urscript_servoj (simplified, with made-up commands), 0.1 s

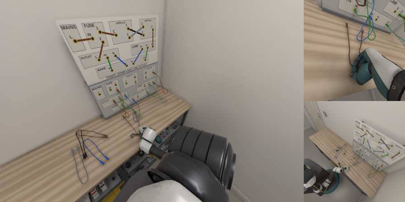R joints -20 14 104 -9 -52 57, 350 -336 -2, 13 16 -98, 76 -65 0, 0, tips 18 38 106, 19 51 108, 7 43 70, -10 40 62, -21 40 56. Torso joints 462. Base. Head -53 43. Camera 40 -71 750, 44 -58 -68, -80 -60 0
servoj([-0.3413, 0.2448, 1.8225, -0.1632, -0.9023, 0.9913])
rq_move(255)
set_thumb([0.018, 0.038, 0.106])
set_index([0.019, 0.051, 0.108])
set_middle([0.007, 0.043, 0.070])
set_ring([-0.010, 0.040, 0.062])
set_little([-0.021, 0.040, 0.056])
set_torso([0.462])
set_base([0.000, 0.000, 0.0000])
set_head([-0.9268, 0.7483])

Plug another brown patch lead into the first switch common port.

servoj([-0.4536, 0.2836, 1.8977, -0.1740, -0.8798, 1.0578])
set_thumb([0.018, 0.043, 0.103])
set_index([0.020, 0.045, 0.104])
set_middle([0.007, 0.043, 0.067])
set_ring([-0.010, 0.040, 0.059])
set_little([-0.021, 0.040, 0.054])
set_base([0.000, 0.000, -0.0001])
